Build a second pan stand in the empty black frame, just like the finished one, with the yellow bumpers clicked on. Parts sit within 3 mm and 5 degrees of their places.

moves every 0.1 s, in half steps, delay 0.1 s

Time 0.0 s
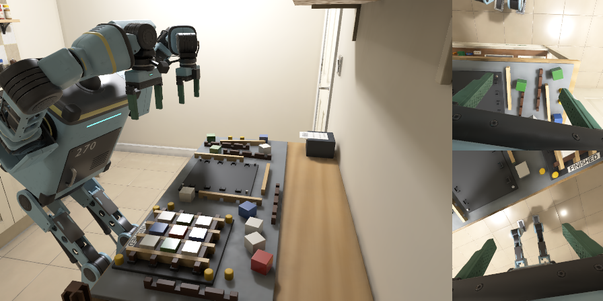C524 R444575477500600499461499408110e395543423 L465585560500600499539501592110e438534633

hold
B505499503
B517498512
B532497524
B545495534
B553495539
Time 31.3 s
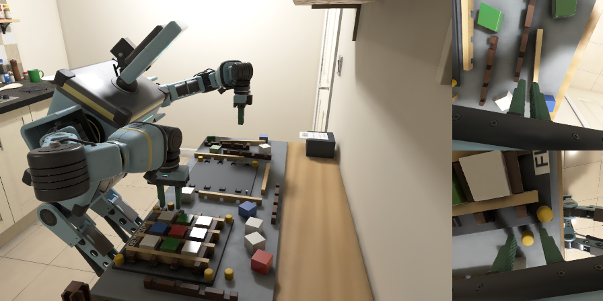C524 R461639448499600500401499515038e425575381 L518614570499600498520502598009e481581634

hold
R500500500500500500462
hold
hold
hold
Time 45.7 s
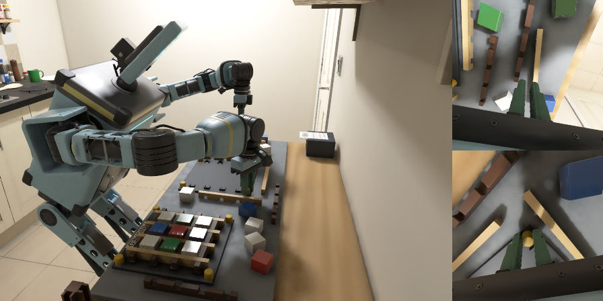C524 R519638466500600500434500425018e463579414 L518614570499600498520502598009e481581634

hold
R500486500
R500474500500502500500
R504460498500510500500
R509458495500520500500
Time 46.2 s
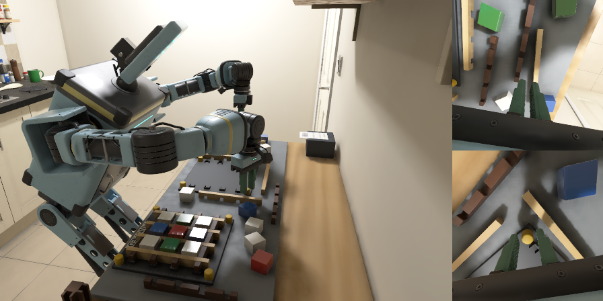C524 R519635466500600499433499426029e462577414 L518614570499600498520502598009e481581634

R522470486500536500500
R535486478500552502500
R543498472500560502500
R547500471500560500503
R548500467500560500500
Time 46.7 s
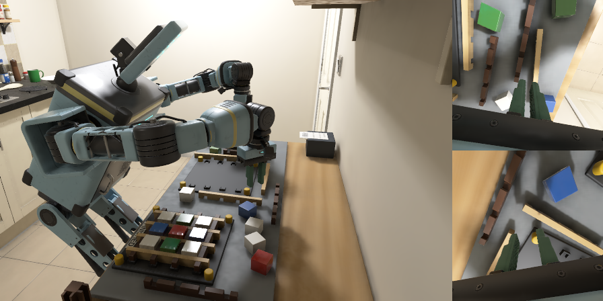C524 R526628461499600499411499455029e464575418 L518614570499600498520502598009e481581634

R548500467500558500500
R543502470500558500500
R537502476498556500500
R526502483498542500500
R513502491500526500500
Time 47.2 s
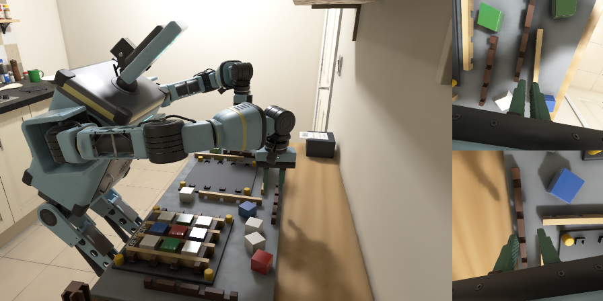C524 R538628453499600499400499509032e467576425 L518614570499600498520502598009e481581634

R504502496
R502502500
R500502500
hold
hold
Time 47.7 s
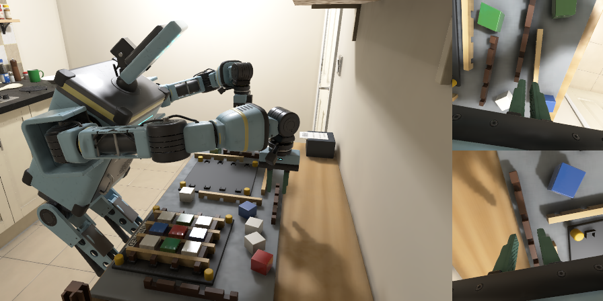C524 R540629452498600500402499520032e468577427 L518614570499600498520502598009e481581634

hold
R500516500498500498500
R502532502
R500542502
R502540500e500514498
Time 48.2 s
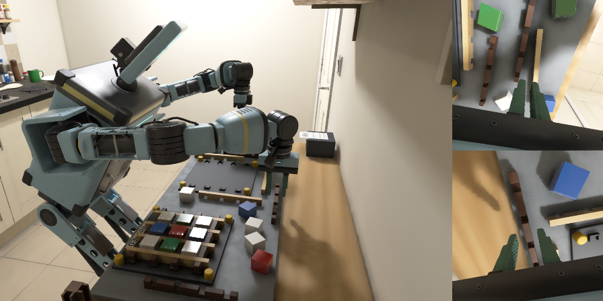C524 R540632452499600499402500520032e468578426 L518614570499600498520502598009e481581634

R500532500e502508500
R500518502
R500508500
hold
hold
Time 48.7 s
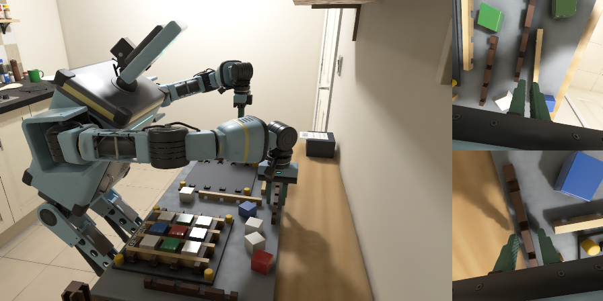C524 R540639452499600499402500520032e468581426 L518614570499600498520502598009e481581634

R500500500500500500468
hold
hold
hold
hold
